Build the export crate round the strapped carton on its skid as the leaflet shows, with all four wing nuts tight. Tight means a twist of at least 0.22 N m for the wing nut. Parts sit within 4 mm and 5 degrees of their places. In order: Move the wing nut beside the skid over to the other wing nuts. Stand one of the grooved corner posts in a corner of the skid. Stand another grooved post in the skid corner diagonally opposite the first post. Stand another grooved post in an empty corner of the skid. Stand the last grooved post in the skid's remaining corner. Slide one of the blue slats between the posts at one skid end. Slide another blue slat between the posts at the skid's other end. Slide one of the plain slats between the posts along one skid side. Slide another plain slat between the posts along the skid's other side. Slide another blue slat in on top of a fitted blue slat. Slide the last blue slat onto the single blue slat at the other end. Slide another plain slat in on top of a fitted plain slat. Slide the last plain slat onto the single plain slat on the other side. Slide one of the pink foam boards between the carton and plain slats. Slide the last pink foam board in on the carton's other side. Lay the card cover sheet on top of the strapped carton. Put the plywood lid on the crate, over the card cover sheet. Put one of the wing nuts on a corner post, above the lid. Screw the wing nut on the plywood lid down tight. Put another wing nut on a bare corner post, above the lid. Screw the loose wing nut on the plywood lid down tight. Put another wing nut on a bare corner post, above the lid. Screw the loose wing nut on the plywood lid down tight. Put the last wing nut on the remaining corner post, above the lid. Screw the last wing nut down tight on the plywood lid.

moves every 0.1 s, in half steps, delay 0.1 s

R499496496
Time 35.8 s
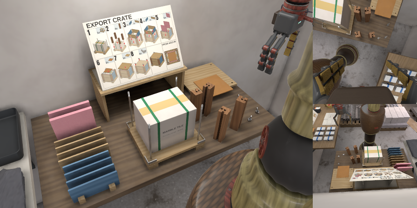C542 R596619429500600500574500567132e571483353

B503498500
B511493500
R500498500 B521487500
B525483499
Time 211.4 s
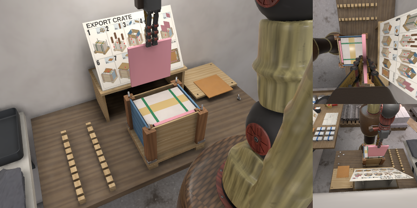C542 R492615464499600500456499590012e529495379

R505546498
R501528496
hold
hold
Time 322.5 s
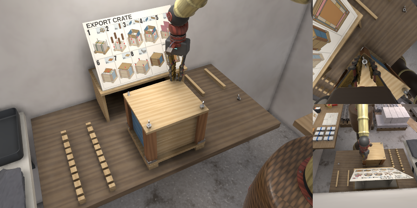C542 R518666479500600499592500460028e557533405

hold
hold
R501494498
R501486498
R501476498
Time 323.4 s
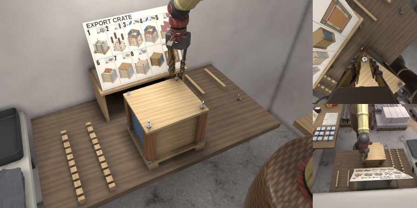C542 R519656479500600500592500461028e559527402

R550470515500494500500
R565492520500492500500
R584528527500490500500
R597552532500488500500
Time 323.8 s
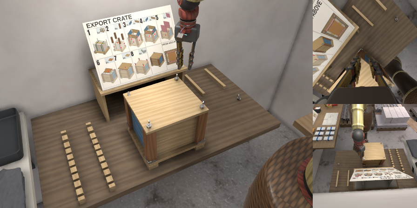C542 R531655484500600500594500466028e565525404

R608570535500488500500
R610574536501486498500
R611578534501486498500
R609578534503486499500
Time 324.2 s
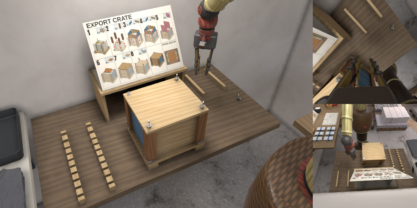C542 R552670492500600499597500475028e575535413

R608576535503486499500
R608576535503486499500
R608576535503486499500
R609578534504486501497
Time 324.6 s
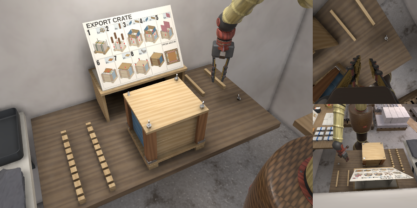C542 R574686500500600499599500484028e586549421

R608578535504486501500
R605578534503486499500
R593576530503488499500
R578572525503490499500
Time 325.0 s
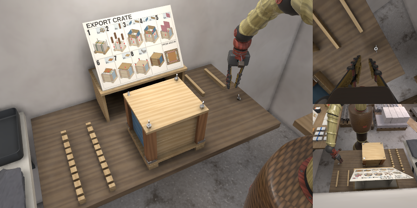C542 R595703507499600499600501494025e598566426

R561560519504492499500
R544550513
R525534507
R512520502503498499500
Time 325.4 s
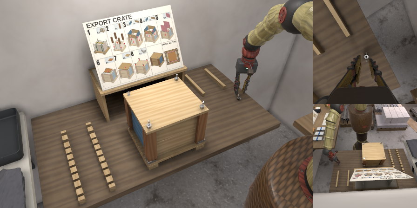C542 R605714511499600500600501497025e604579428

R502506501
hold
hold
hold
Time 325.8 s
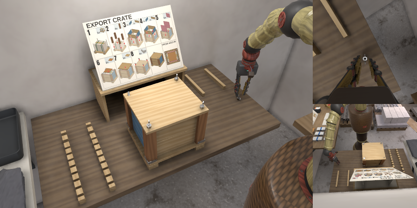C542 R605716511499600500600501498025e604581428

R501504496
R501514496
R499528496
R499532497500502500475
R499532496
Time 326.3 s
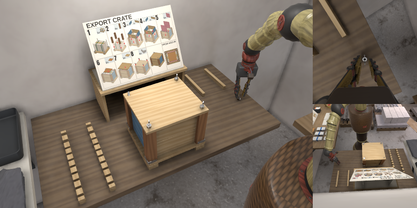C542 R605720511499600500600501498025e604586428

R501522496
R501506498
hold
hold
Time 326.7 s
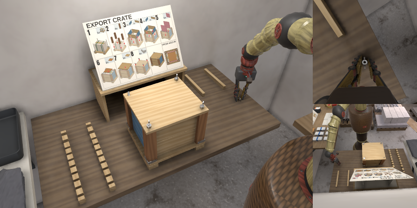C542 R605725511499600500600501497017e604590428

hold
hold
hold
hold
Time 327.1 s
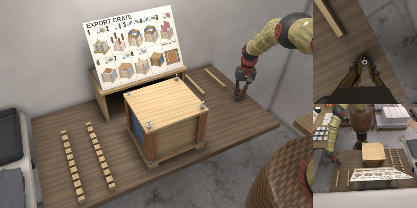C542 R605725511499600500600501497016e604590428

R498488495500498500500
R492478493500494500500
R481460489502482501500
R466446482500470500500
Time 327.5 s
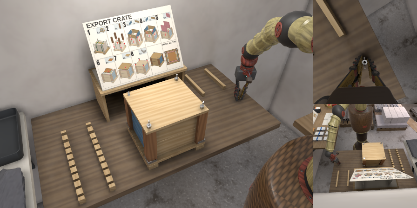C542 R604723511499600500600501500015e603585428

R449428476501456498500
R432418470499442497500
R417406465498428499500
R406402461498418499500
